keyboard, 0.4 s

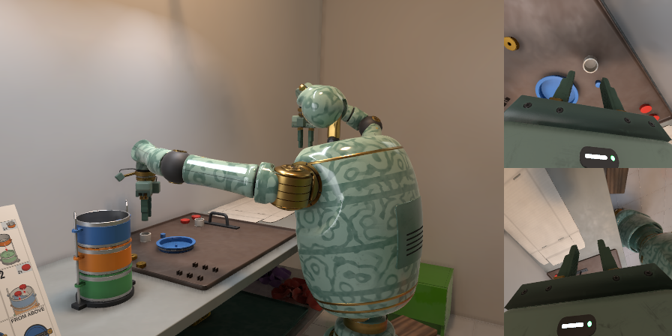R 222 154 1765, 1 100 0, 76 -1 -65, 36. L -351 365 1411, 0 100 -1, -5 1 100, 48. Base. Camera 462, 0 14 99, 100 -1 0

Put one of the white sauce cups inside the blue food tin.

L> a3 f32 w5 e3
